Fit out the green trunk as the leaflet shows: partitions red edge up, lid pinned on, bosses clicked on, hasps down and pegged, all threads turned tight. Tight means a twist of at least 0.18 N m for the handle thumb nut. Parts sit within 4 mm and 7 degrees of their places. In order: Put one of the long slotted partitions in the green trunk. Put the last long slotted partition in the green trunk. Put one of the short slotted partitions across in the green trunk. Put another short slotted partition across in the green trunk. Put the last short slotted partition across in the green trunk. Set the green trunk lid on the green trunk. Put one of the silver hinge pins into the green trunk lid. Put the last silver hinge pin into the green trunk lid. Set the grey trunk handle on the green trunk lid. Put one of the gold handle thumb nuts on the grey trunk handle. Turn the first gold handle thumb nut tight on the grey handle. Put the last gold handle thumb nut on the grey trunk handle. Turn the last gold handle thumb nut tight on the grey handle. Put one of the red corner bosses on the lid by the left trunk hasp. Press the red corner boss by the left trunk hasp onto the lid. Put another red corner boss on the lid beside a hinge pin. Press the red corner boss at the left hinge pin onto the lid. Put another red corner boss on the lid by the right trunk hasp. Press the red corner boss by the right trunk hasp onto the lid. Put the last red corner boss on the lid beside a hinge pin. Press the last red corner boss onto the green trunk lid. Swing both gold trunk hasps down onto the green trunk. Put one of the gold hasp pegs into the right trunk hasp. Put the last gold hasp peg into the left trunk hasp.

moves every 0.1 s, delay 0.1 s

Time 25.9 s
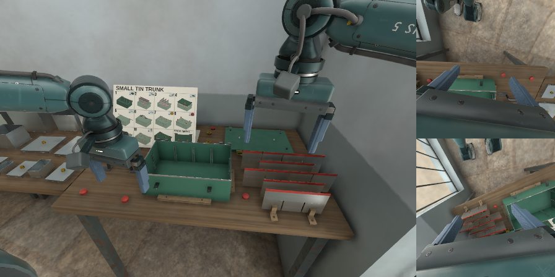C534 R539554323500600499404500529110e596511276 L453585326500600500404500528110e391513288 E516534

hold
R500503500 L500503500
R500510500e500509500 L500510500e500509500
R500518500e500518500 L500518500e500518500
R500523500e500523500 L500523500e500522500
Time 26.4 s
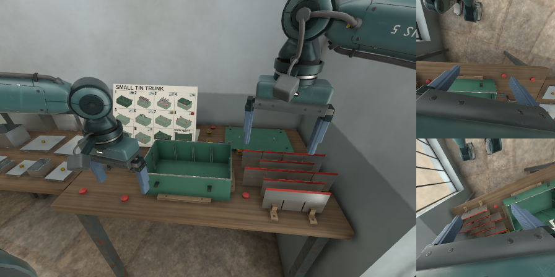C534 R539555323500600499404500529110e596510277 L453586326500600499404500528110e391512288 E516534

R500523500e500522500 L500523500e500522500
R500520500e500521500 L500520500e500521500
R500512500e499515500 L500513500e500517499
hold
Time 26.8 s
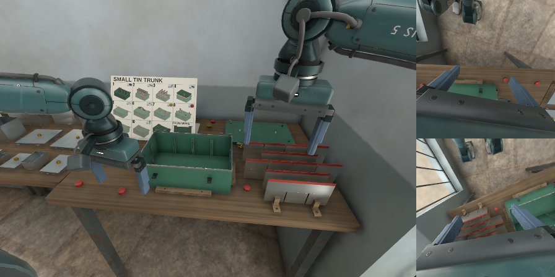C534 R539555323500600499404500529110e596512277 L453586326500600499404500528110e391513288 E516534

R500500500
hold
hold
hold
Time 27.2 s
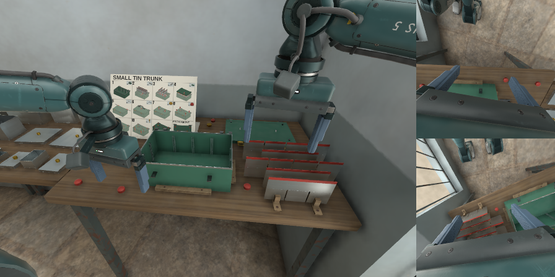C534 R539554323500600499404500528110e596511276 L453585326500600500404500528110e391513287 E516534

R500506510500500500460 L500494500500500500460
R500513522500500500460 L500489500500500500460
R500521535500500500460 L500492500500500500460
R500525542501500500460 L500498500500500500460
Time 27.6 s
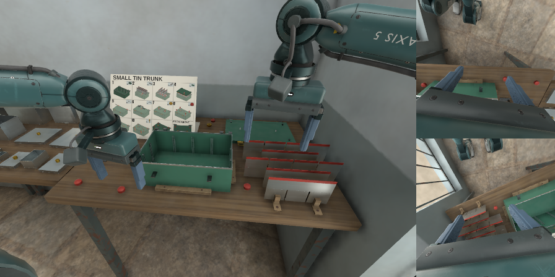C534 R539558330500600499404500528097e593513279 L453582326500600500404500528091e391512287 E516534

R500523536501500500460 L500500500500500500460
R500516526501500500460 L500500500500500500460
R500507513501500500460 L500500500500500500462
R500502504501500500465
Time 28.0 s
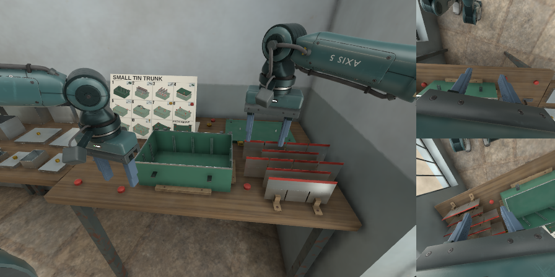C534 R539566343500600500404500528061e585519285 L453582326500600500404500528055e391512287 E516534

hold
hold
hold
hold
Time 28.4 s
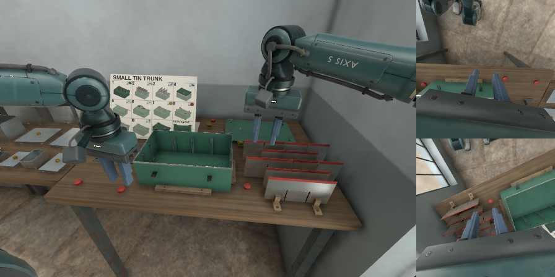C534 R539566344500600500404500528030e585520285 L453582326500600500404500528030e391512287 E516534

B502502501
B504507503
B507512505
B510516507
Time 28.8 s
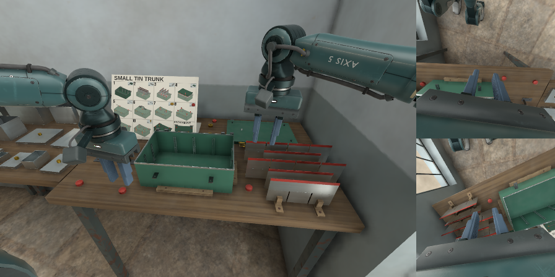C534 R539566344500600500404500528030e585520284 L453582326499600500404500528030e391512287 E516534

B513520508
B515524510
B517527511
B519530513
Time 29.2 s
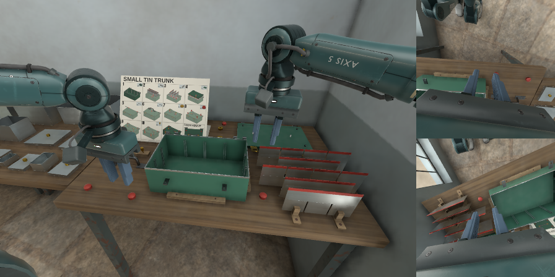C534 R539566344500600500404500528030e586520283 L453582326500600500404500528030e392512286 E516534

B521533514
B522535515
B523537515
B523538516
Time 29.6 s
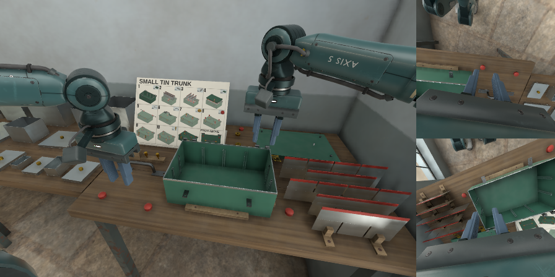C534 R539566344500600500404500528030e585520285 L453582326500600500404500528030e391512287 E516534

B523538516
B523536515
B522535514
B521533514
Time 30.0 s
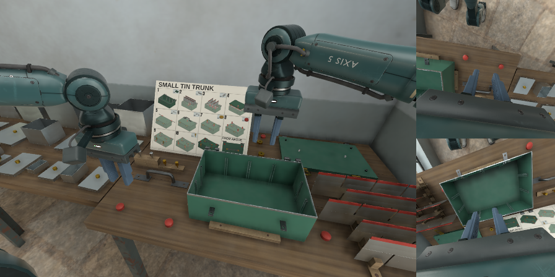C534 R539566344500600500404500528030e585520285 L453582326500600500404500528030e391512287 E516534

B520531514
B518529512
B516526511
B514522509
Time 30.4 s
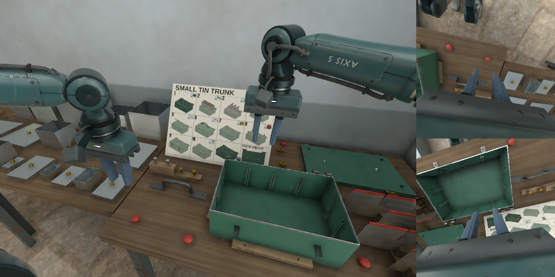C534 R539566344500600500404500528030e586520283 L453582326500600499404500528030e392512286 E516534

B511518507
B508513506
B506508504
B503504502
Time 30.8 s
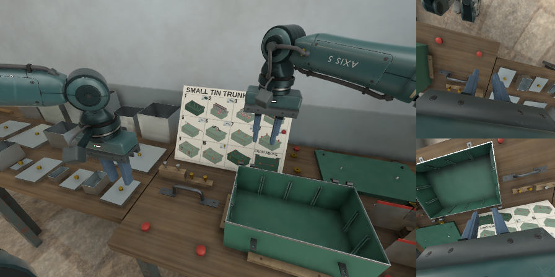C534 R539566344500600500404500528030e585520284 L453582326500600499404500528030e391512286 E516534

hold
hold
hold
hold
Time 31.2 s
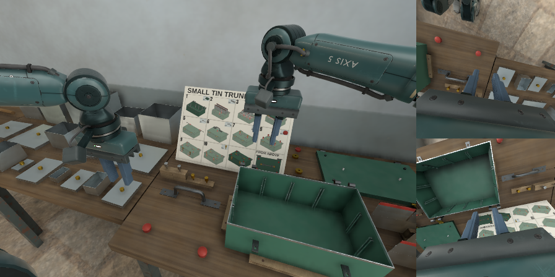C534 R539566344500600500404500528030e585520285 L453582326500600500404500528030e391512287 E516534

hold
E488510
E465530
E443549
E436556
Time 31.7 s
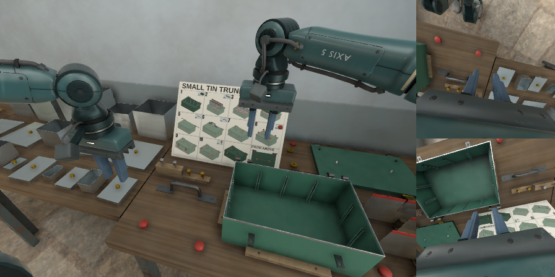C535 R536566345500600500403500526030e583519287 L450581325500600500403500525030e389512284 E515535

E451543
hold
hold
hold
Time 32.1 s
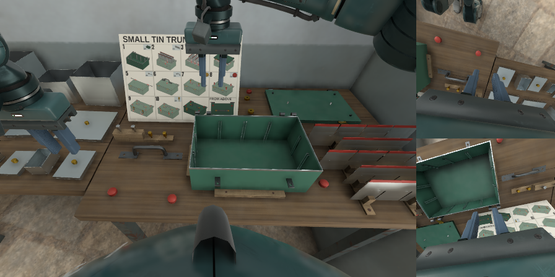C547 R507561351500600500400500502030e567514306 L429577311500600499400500502030e379507258 E501547

hold
hold
hold
R510502498500504500497
R522505496500509500500
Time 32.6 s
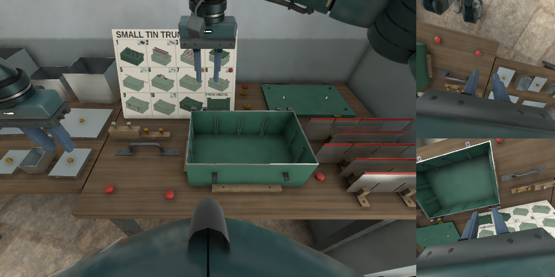C548 R504561351500600500400500501030e565514308 L427576310500600499400500499030e378506255 E500548

R537508494500514500500
R548511492500518500500
R555512490500520500500
R557513490499522500500
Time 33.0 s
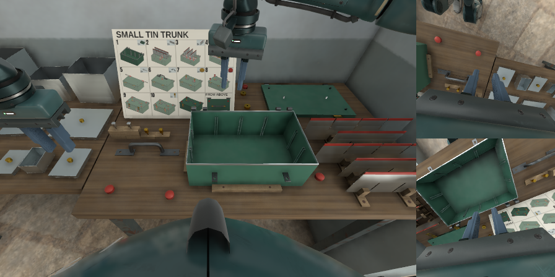C548 R522565348500600501403500524027e580515306 L427576310500600499400500499030e378506255 E500548

R557513490499522500500
R557513490499522500500e546503475
R557513490500522500500
R557513490500522500500
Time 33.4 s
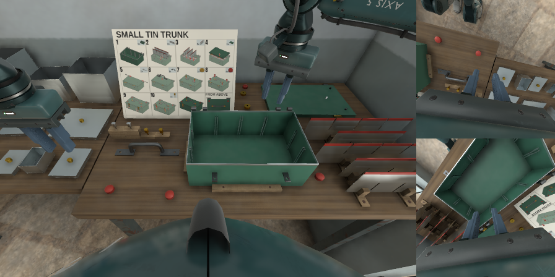C548 R544570344500600500414500551027e602517297 L427576310500600499400500499030e378506255 E500548

R557513490499522500500
R558513489499522499500
R557513489500521499500
R557513490500521500500
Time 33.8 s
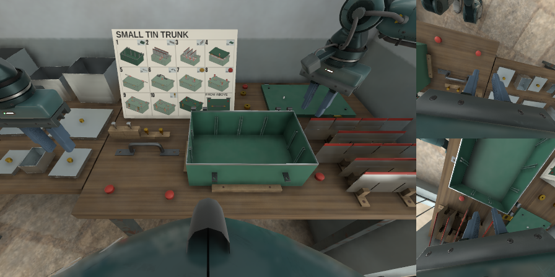C548 R572576339500600500439500579027e619522283 L427576310500600499400500499030e378506255 E500548

R558513490499522500500e524509466
R558513489499522500500e519507469
R557512490500522499500
R557513490500522499500
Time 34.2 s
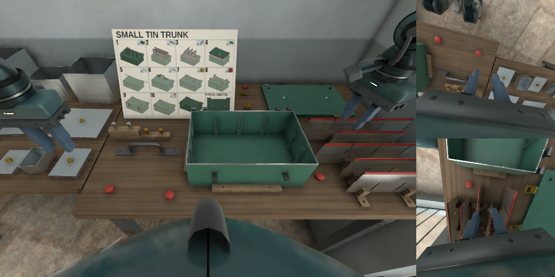C548 R598582334499600499469500595027e630526269 L427576310500600499400500499030e378506255 E500548

R555514490500521499500
R549514491500518500500
R532516494500512500500
R513518498500505499500
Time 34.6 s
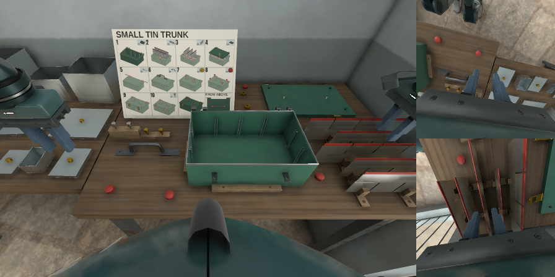C548 R620588330499600500498500600027e635531258 L427576310500600499400500499030e378506255 E500548

R502512500
R500504500500500500500
hold
R500499500
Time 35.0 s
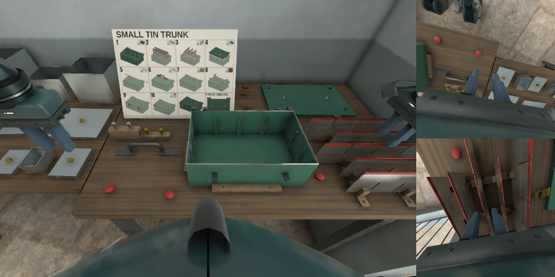C548 R622593330500600499501501600027e635532257 L427576310500600499400500499030e378506255 E500548

hold
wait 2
R500507499
R501514499
R501520499
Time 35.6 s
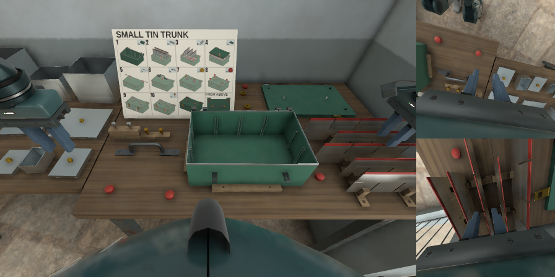C548 R621593330500600499500501600027e635533257 L427576310500600499400500499030e378506255 E500548

R500523499
R500521500
R500517500
R500510500
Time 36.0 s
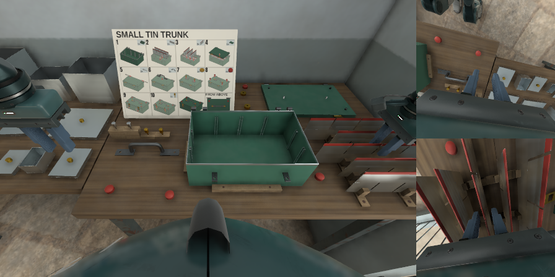C548 R622601329500600499501501600027e635534257 L427576310500600499400500499030e378506255 E500548

hold
hold
R500500500500500500473
hold
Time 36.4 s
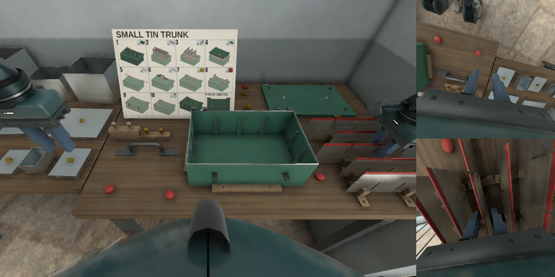C548 R622605329500600499501501600027e635535257 L427576310500600499400500499030e378506255 E500548

hold
hold
hold
hold
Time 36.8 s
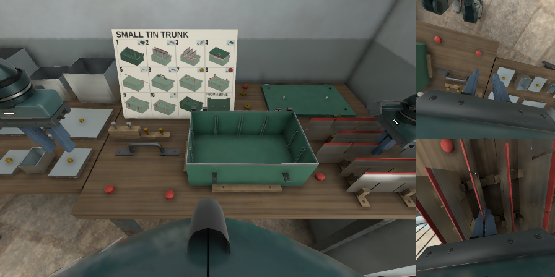C548 R622605329500600500501500600002e635535257 L427576310500600499400500499030e378506255 E500548

hold
hold
R499492499
R499484499
R500478499
